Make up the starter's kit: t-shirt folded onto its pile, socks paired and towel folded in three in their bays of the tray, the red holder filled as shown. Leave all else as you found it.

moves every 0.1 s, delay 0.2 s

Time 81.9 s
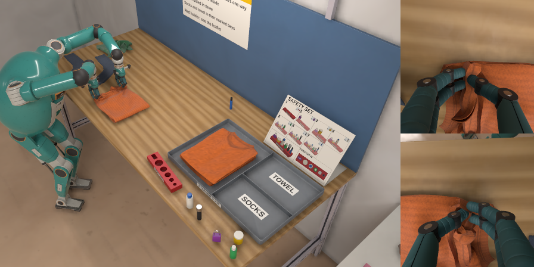C543 R337861732500600500436501577000t500494643i512507645m488508645e345777662 L373861762500600500564500424002t500508643i512490645m488490645e332796825

hold
hold
hold
L501500500
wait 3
Rt500513493i500490495m500488495 Lt500486493i500513495m500512495
Rt500504498i500496499m500495498 Lt500494498i500506498m500505498
Rt500495502i500504501m500503501 Lt500504501i500499500m500498500
Rt500491503i500507502m500505502 Lt500507502i500496501m500495501
Rt500490503i500508502m500506502 Lt500508502i500495501m500495501
Ri500505501m500504501 Lt500507502m500496501
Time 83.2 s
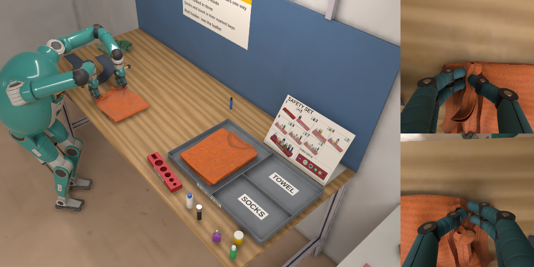C543 R337861732500600500436500577000t500492643i512509645m488510646e345777662 L374861762500600500565500424005t500510644i512489646m488489645e332796825

Ri500504501m500504500 Lt500507502i500496501m500497501
R499501501t500498500i500502500 L499501501i500498500
R499501502t500497500i500503500m500504500 L498501502t500506500i500497500m500497500
R499501502 L498501502t500504500
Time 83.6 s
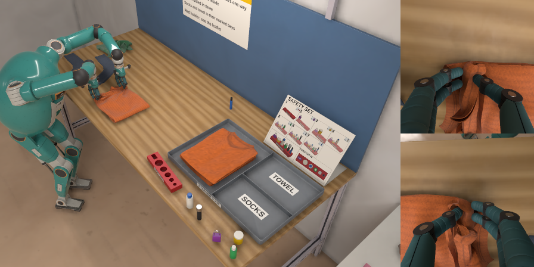C543 R337861732500600500436500577014t500484646i512515647m488515647e345777662 L374861762500600500565500424017t500519646i512484647m488485647e332796825

R498501502t500496500i500504500m500504500 L499501502t500505500i500496500m500496500
R498501502 L499502502t500503500
R498501502 L498502502i500498500
R497501504 L496501504
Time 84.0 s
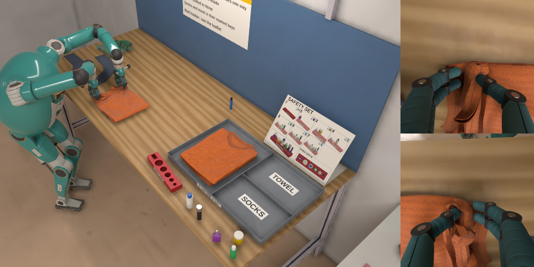C543 R336861733500600500436501577021t500480646i512518647m488519647e345777663 L373862763500600500565500424026t500524646i512481647m488481647e331796826

R494501507 L494501507t500500499
R492502510 L492502510t500499500
R490502512 L490502512t500498500
R489501513 L489501513t500497500
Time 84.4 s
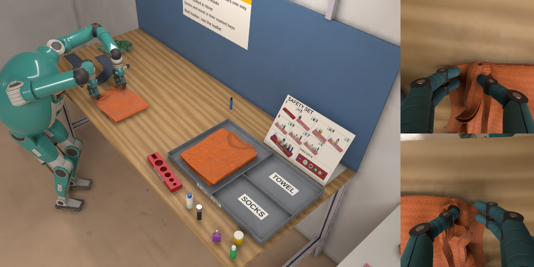C543 R334862735500600500436501577024t500479646i512520647m488520647e345777665 L371862766500600500565500424028t500525646i512480647m488480647e330795827

R488500513 L488501513t500497499i500502499m500503499
R488500514 L488501514t500494498i500505499m500506499
R489500513 L489500514t500494498i500506499
R491500511 L491500511t500496499i500504499
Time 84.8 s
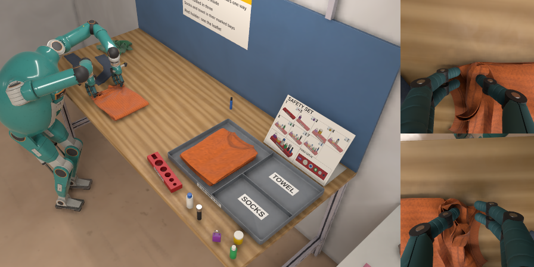C543 R329862741500600500436501577024t500479646i512520647m488520647e343778671 L366863771500600500565500424025t500523645i512481646m488481646e324792831

R494496508 L493497507i500502500
R497490505 L495490504
R500485503 L497484501t500503502i500495501m500494501
R501483502 L498482500
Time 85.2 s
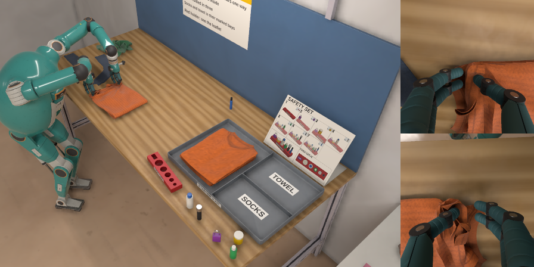C543 R326861745501600500436501577024t500479646i512520647m488520647e341778676 L362862776500600500565500424016t500518644i512485646m488486646e318788834

R503483501 L499483498
R504485499 L501485495t500501500m500498500
R506486497 L503486493
R508487495 L504487491
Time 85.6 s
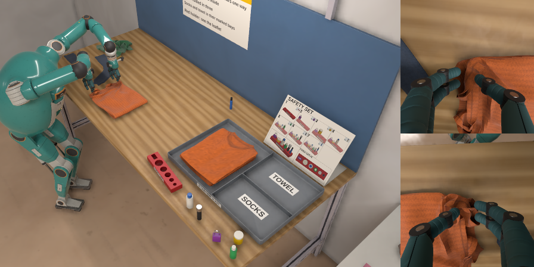C543 R327854746501600500436501577024t500479646i512520647m488520647e341775676 L361854775500600500565500424024t500521646i512481646m488480647e317785835

R509488493 L505488490e510498494
R509490492 L507490490
R509492492 L507492491
R507494494 L505495492
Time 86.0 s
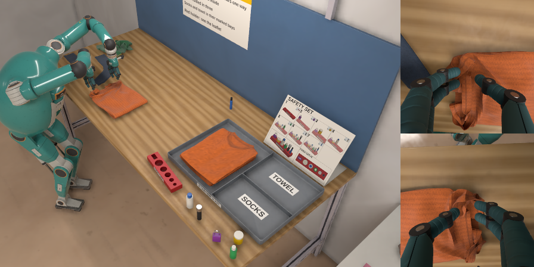C543 R330848743500600500436500577024t500479646i512520647m488520647e341772673 L363848771500600500564500424024t500521645i512480646m488480646e320784833

R504496496 L503496495
hold
R500500500
hold
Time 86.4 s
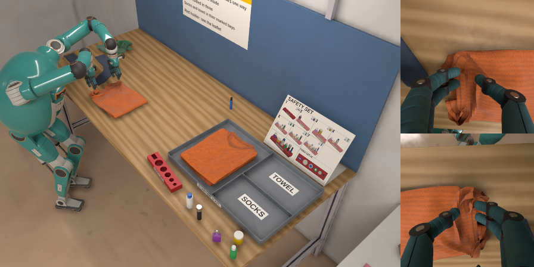C543 R332846741500600500436500577024t500479646i512520647m488520647e342770669 L365846768500600500564500423024t500521645i512480646m488480646e323785831

hold
B503498500
B509492500
B518483500
B526476500
B530472500
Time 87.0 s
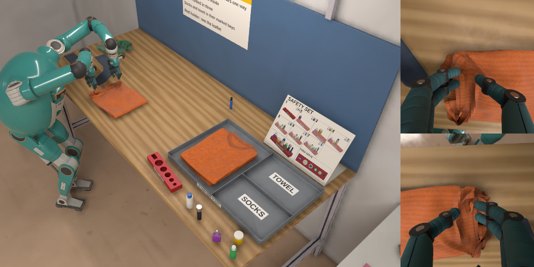C543 R333846740501600499436501577024t500479646i512520647m488520647e344770668 L366846768500600500565500424024t500521645i512480646m488480646e325785829

B532471500
B530473500
B524478500
B517485500
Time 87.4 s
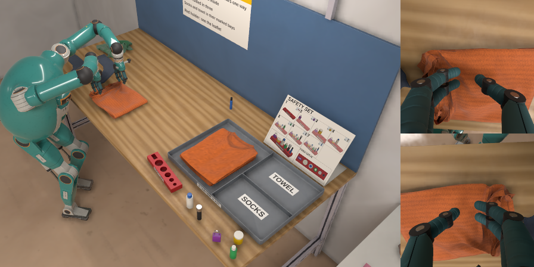C543 R347846725500600500436501577024t500479646i512520647m488520647e358770651 L380846752500600500564500424024t500521645i512480646m488480646e339785813

R498500502500500500500 B508493500
hold
hold
hold
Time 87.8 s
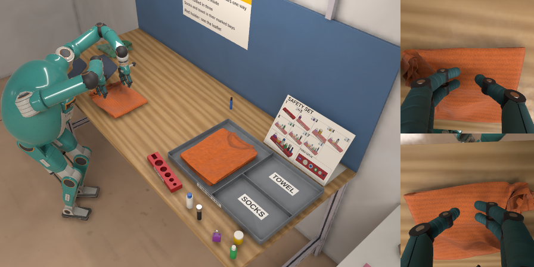C543 R353846718500600500436500577024t500479646i512520647m488520647e362770646 L386846745500600500564501424024t500521645i512480646m488480646e344785808

hold
hold
hold
hold
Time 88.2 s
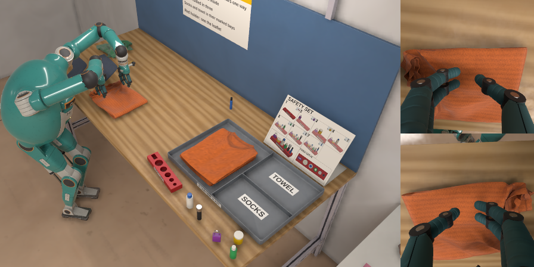C543 R352846719500600500436500577024t500479646i512520647m488520647e362770647 L385846746500600500564500424024t500521645i512480646m488480646e343785809

R504501496i500501500 L504500496i500499500m500499500
R509501490501499501500t500499500i500502500m500501500 L509501492501499501500t500501500i500498500m500498500
R514502485502499502500 L514502488502499502500
R518503482503499502500t500498500i500502500m500502500 L517502485503499502500t500502500i500498500m500498500
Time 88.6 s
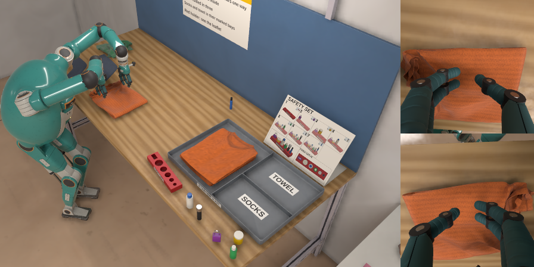C543 R353846719500600500436500577024t500479646i512520647m488520647e362770646 L385846746500600500564500424024t500521645i512480646m488480646e344786808

R520503480503499502500 L519502483503499502500
R520503478503498502500t500497500i500502500m500502500 L521502482503498502500t500502500i500498500m500498500
R520503478503498502500t500498500m500502500 L521503482503498502500
R521503478503499503500t500498500i500502500m500502500 L520503481503499502500t500502500i500498500m500498500
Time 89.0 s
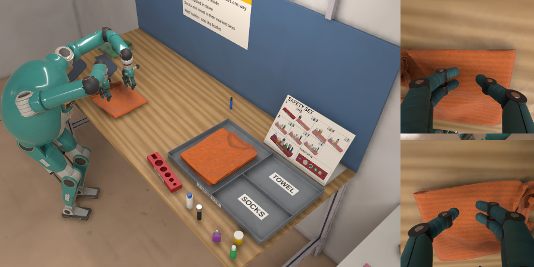C543 R360847711497600504434495575028t500477646i512522647m488522647e365773636 L393847739497600504566505425028t500523645i512478646m488478647e354790801

R521503478502499503500m500502500 L520503482502499502500t500502500i500498500
R520503479502498502500t500498500i500502500m500502500 L520502482502498502500t500502500i500498500m500498500
R519502480502498502500 L519502484503498502500i500498500
R517502482502499502500i500502500m500502500 L517502485502499502500t500502500m500498500
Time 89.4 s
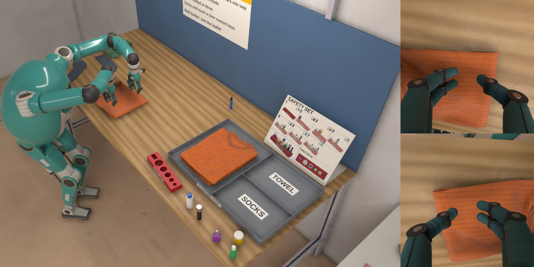C543 R369848701493599508433489573032t500475646i512524647m488524647e367776623 L401848731493599508567511427032t500525646i512476647m488476647e364794790

R513502487502499501500 L513501489502499501500t500501500
R508502491 L508501493
R504500496 L504501497
R501500499500500500500 L501500499500500500500
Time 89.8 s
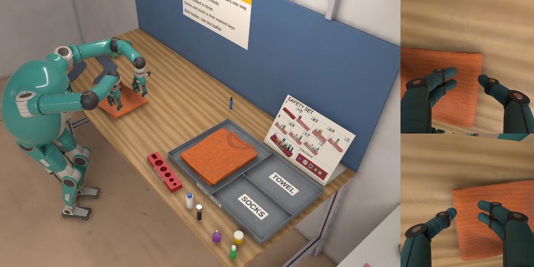C543 R376849693490599511432485571035t500473646i512526647m488526647e367779615 L409849725489599511568515429036t500527646i512474647m488474647e371796779

hold
R500500500
hold
hold
hold
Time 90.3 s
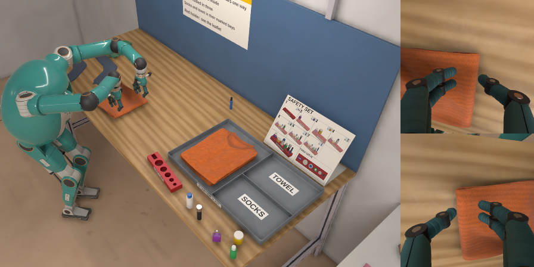C543 R377849692489599511431485571036t500473646i512526647m488526647e366779614 L410849724489599511569516429036t500527646i512474647m488474647e371796778

L500500501
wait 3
R500505500 L500505500
R500510500 L500511500
R500516500 L500517500
R500520499 L500521500
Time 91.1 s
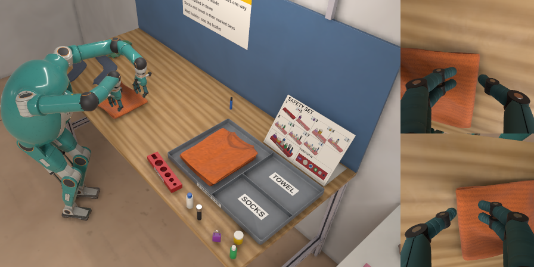C543 R377850692490599511431485571036t500473646i512526647m488526647e366780614 L410850724489599511569516429036t500527646i512474647m488474647e371796778

R499521499 L500522501
R499519499 L501520501
R500514499 L500516500
R500510499 L499511500
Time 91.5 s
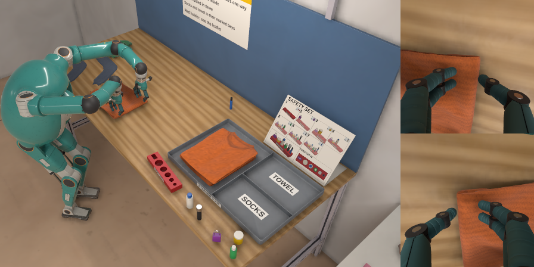C543 R377859692489599511431485571036t500473646i512526647m488526647e367785614 L410859725489599511569516429036t500527646i512474647m488474647e371801778

R499505500 L500505500
hold
R500500500
hold
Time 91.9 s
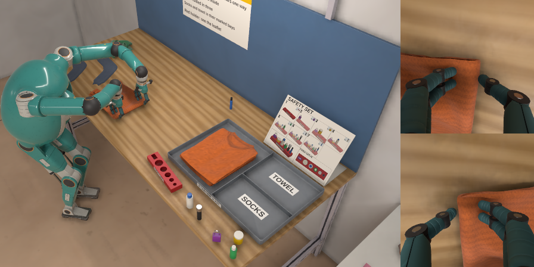C543 R377863692489599511431485571036t500473646i512526647m488526647e367787614 L410863725489599511569516429036t500527646i512474647m488474647e371803778

hold
R500502500 L500502500
R500503500 L500504500
R500503500
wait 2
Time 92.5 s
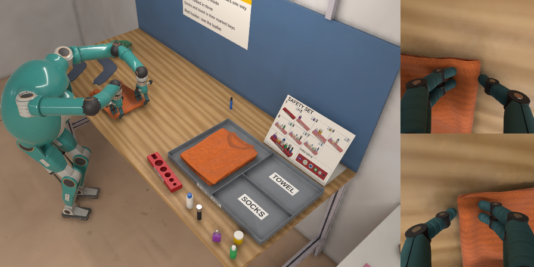C543 R377863692489599511431485571036t500473646i512526647m488526647e367787614 L410864725489599511569516429036t500527646i512474647m488474647e371803778

hold
R500502500 L500502500
R500504500 L500504500
hold
Li500499500
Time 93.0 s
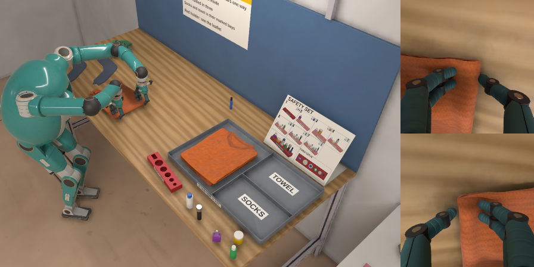C543 R377864692489599511431485571036t500473646i512526647m488526647e367788615 L410865725489599511569516429036t500527646i512474647m488474647e371803778

Ri500500499
hold
L500501500
R500502500 L500502500
R500504500m500500499 L500504500
Rt500499500 Li500500501
Ri500499501 Lt500501500
hold
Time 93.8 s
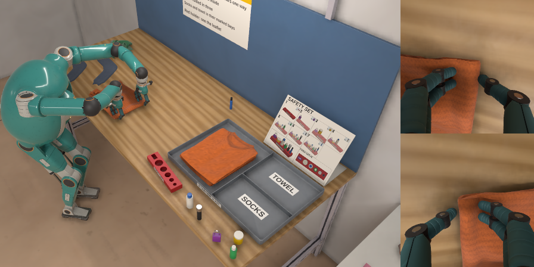C543 R377865692490599511431485571035t500474645i512526646m488526646e367788615 L410865724490599511569515429036t500526645i512474646m488474647e371804778

hold
Rt500498500 Lt500502501
Rm500499500
Rm500499501
Rt500498501
Lt500502501
hold
Lt500503501
R500504500i500501500
Li500500499
Rt500498501
Rm500501500
hold
Lt500504501i500500501
Rt500500501i500499500m500498500 Lt500501501m500502501
R500505501t500502500i500498500 L499505501t500498500i500501500m500502500
R499506501t500506499i500495499m500495499 Lt500493498i500504499m500505499
R498506502t500510497i500492498m500492498 L498506502t500488496i500508498m500509497
R498505502t500513496i500490497m500489497 L498505503t500485496i500511498m500511497
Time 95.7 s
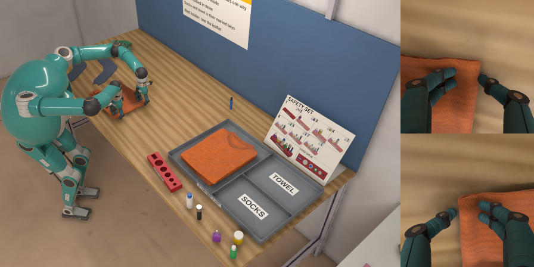C543 R377865692490599511431485571034t500474645i512526646m488525647e367788615 L410865724490599511569515429035t500526646i512474646m488474647e371804778

R499504501t500513496i500488497m500488497 L498504502t500484494i500513497m500514496
R499504501t500512496i500488497m500488497 L499504501t500486495i500512497m500513497
R499503501t500510497i500490498m500489498 L499504501t500490496i500511497m500512497
R499503501i500491498 L499504502t500493498i500509498m500509498
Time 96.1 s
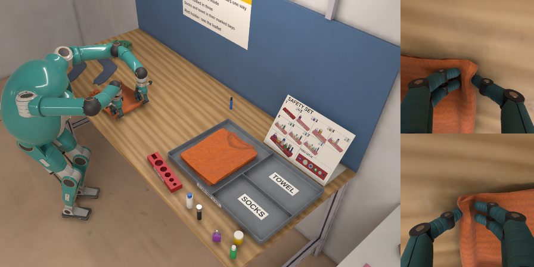C543 R376865693490599511431485571015t500486642i512518644m488518645e368789615 L409866725489599512569516429014t500513642i512481644m488482644e370804779

R499504501t500505499i500492499
R499504501t500506499m500492498 L499504501t500493498i500508498m500508498
R498504501t500508498i500491498m500491498 L499504502t500489496i500510497m500510497
R498504502t500509497i500491497m500490497 L498504502i500511497m500511497
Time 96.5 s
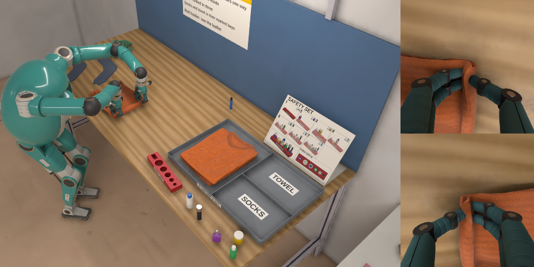C543 R375865693490599512431484571007t500490641i512514644m488514644e368789616 L408866726489599512569516429009t500511641i512485644m488486644e370804779

R498504502t500511495i500488496m500488496 L498504503t500487494i500512496m500512496
R498505502t500512495m500488496 L498504503t500486494m500512496
R498505502t500514494i500487495m500486495 L498504503m500512496
R498504502 L498505503i500511497
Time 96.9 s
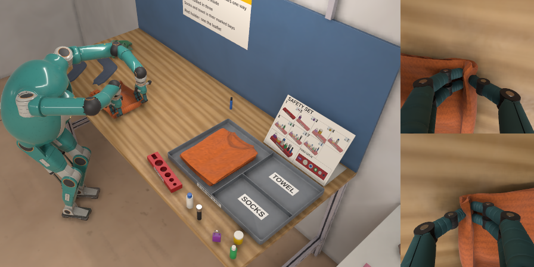C543 R375865694490599511431485571006t500490642i512513645m488513645e368789616 L408866726489599511569515429006t500510642i512487644m488488644e370804780

Ri500487495 Lt500486493i500512496
R498505501t500514493 Lm500513495
Lt500485493
hold
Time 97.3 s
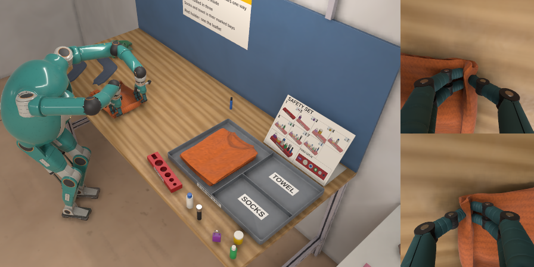C543 R374865694490599511431485571005t500490642i512512645m488513645e368788617 L407866727490599511569515429005t500510642i512488644m488488644e369804781

hold
hold
Li500512496
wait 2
R499501500 L499502502
R499498501 L499498502m500513495
R499493502 L499493503i500512495
R498488502 L499488503t500485492m500513495
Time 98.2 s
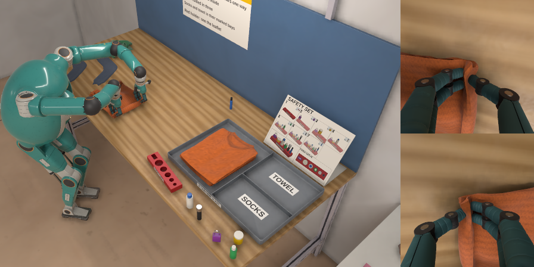C543 R374865694490599511431485571005t500490642i512512645m488512645e368788617 L407865727489599511569516429004t500509643i512488645m488488645e369803781

R498485502i500487495 L498485503i500513495
R497485503m500487495 L497484503t500485492
R497486504 L497486503
R497487504t500515493 L497488504t500484492m500514494
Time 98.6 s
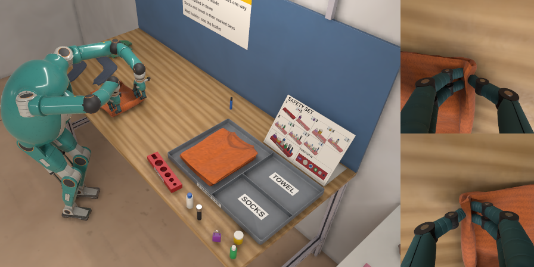C543 R373859695490599511431485571004t500490642i512512645m488512645e367786617 L406860728489599511569515429004t500509643i512489645m488489645e369801782

R497491504500500501500 L497491504
R498494503 L498494502
Ri500486494m500486494 L499497501
hold
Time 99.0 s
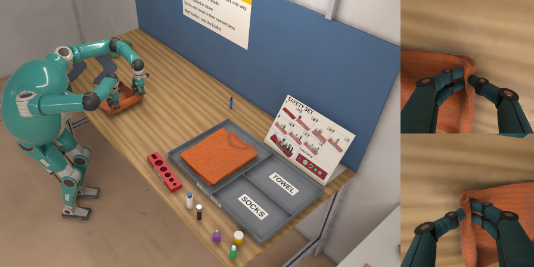C543 R372854697489599511431484571004t500490642i512512645m488512645e367782618 L405855730489599511569515429003t500509643i512489645m488489645e368798784

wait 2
R499500500
R499498501 L500498501
R498493503499500499500 L498494503499500499500
R496486506498500498500 L497489505
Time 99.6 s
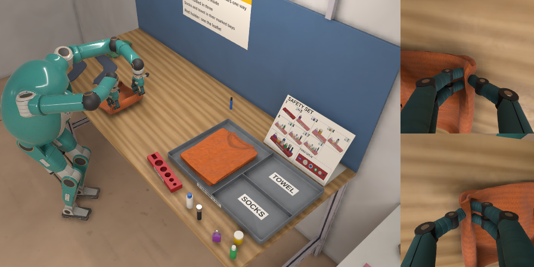C543 R372854697489599511431484571004t500490642i512511645m488512645e367782618 L405854730489599511569516429003t500509643i512489645m488489645e368798785

R493480509498499498500 L495484507498500498500
R493477510498499498500 L494480508497500498500
R494476509497500497500 L494478509497499498500e490485513
R494475509497500497500 L495477509498499498500
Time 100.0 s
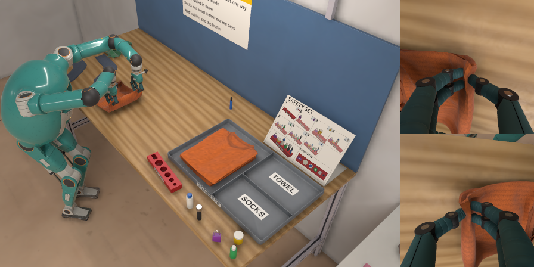C543 R370847700492599509431488571004t500490643i512511645m488512645e367778621 L403848732492599509569512429003t500509643i512489645m488489645e365795788

R494473508497499497500 L495477508498500498500
R495474507497499497500 L495477507497500498500
R497474505497500497500t500516492 L496477506497499497500
R498473504497500497500 L497477506497499498500
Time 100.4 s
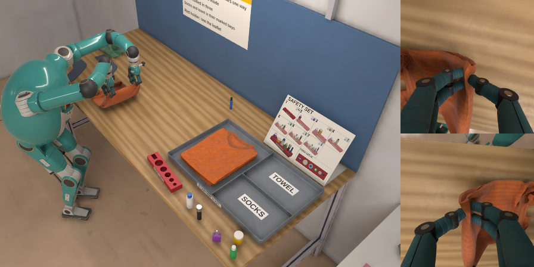C543 R367835704497600504430495571004t500490643i512511645m488511645e365770626 L401838736495600505570507429003t500509643i512489645m488489645e361789793

R499473502497499497500 L497477504498500498500
R500473501497498497500 L498477503498500497500
R500472500498499497500 L499476502498499497500
R500471500499499496500 L499476502498499497500
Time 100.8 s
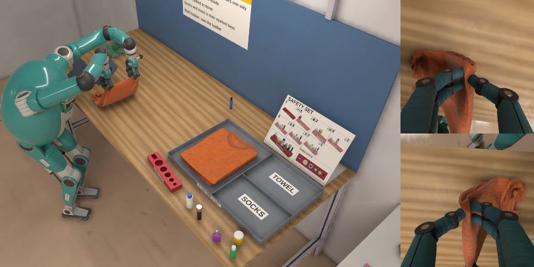C543 R367823705501600500429501570004t500490643i512511645m488511645e362762630 L400828738499600501570501429003t500509643i512489645m488489645e357785797

R501471499499499496500 L499476501499499497500
R501471499498499496500 L498476501499499497500
R501471499498498496500 L499475501498499497500
R500472500498498496500 L499475501498499496500
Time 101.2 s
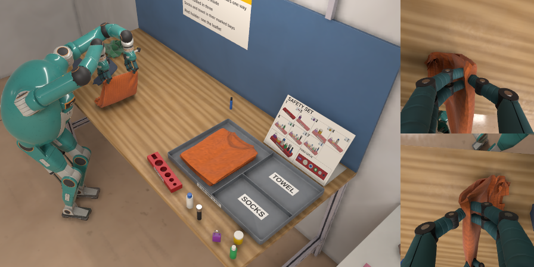C543 R367810705507600498428507569004t500490643i512511645m488511645e359754631 L399817739504600499571496430003t500509643i512489645m488489645e355781798

R501473499498499496500 L499475501499498496500
R501474499498499496500 L499475500499498497500e497487500
R501476499498498495500e489484502 L500476500499499497500e494483500
R502477497498496495500 L499476501499499497500e494485500
